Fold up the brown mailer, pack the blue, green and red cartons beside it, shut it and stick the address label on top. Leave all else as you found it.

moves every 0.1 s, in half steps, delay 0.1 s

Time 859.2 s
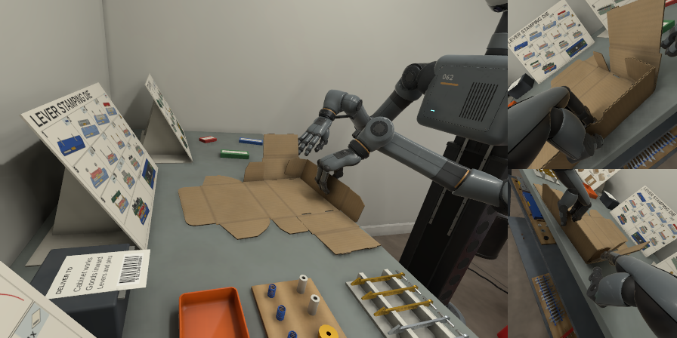C522 R574572491503600503430504428048t537581591i533639600m506652602r478644597e655553557 L566581431497600509598502518000t518468622i523453624m506455622r487453621e668554388

R515504512i500503497
hold
Ri500502497
Ri500501498
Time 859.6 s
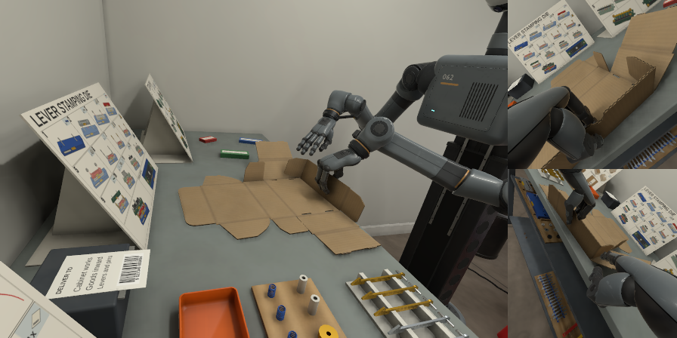C522 R577572492503600503430504428050t537581590i533642598m506653601r478644597e658552559 L566581431497600509598502518000t518468622i523453624m506455622r487453621e668554388

Ri500501499 L496502499500500500500
Rt500500501
R498500499
hold
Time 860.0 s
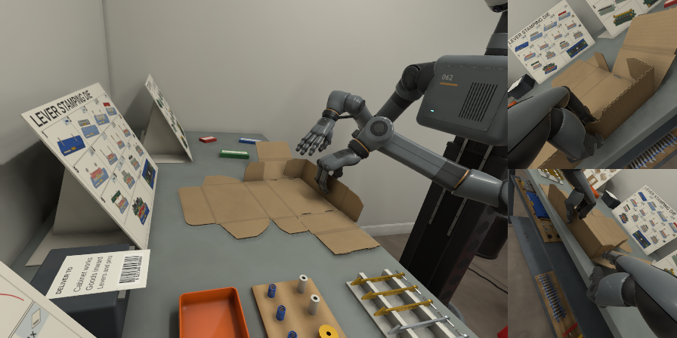C522 R576573492503600503430505428050t537581591i533643596m506653601r478644597e658552559 L566581431496600509598502518000t518467622i523453624m506455622r487453621e668554388

hold
L500500500
hold
hold
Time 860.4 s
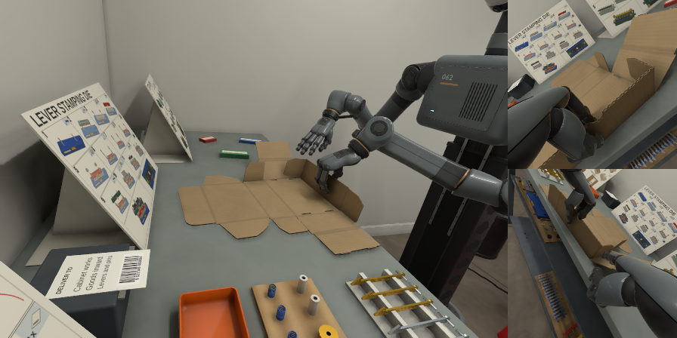C522 R576573492503600503430505428050t537581591i533643597m506653601r478644597e658552559 L566581431496600509598502518000t518467622i523453624m506455622r487453621e668554388

hold
R485488477498502499500t498483516i498485514m500478517r502478518 Lt502481494i499514494m500504498
R468474454496504499500t480442532i494448528m500445523r505455524 Lt501493498i500505498m500501499
R450460429492508499500t480444529i494447525m500446519r504455519 L501506498501500498500t500501500i500500499m500499500r500499500
